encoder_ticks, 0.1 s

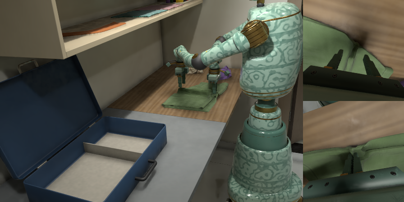R joints 66 14 -98 109 91 -105 134, 305 -1 45, -1 0 -100, 4 100 0, 4. L joints 66 -1 -69 60 89 -110 -90, 523 -11 77, 0 -1 -100, 0 -100 1, 60. Torso joints 347. Base. Camera -102 1703 748, 41 -82 -39, -91 -41 -9
2796,2204,938,3292,3078,852,3574,4,2800,2039,1264,2725,3061,793,1023,60,347,0,0,2048

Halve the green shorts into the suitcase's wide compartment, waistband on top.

2796,2204,938,3292,3078,852,3575,0,2803,2030,1266,2707,3064,789,1120,60,347,0,0,2048
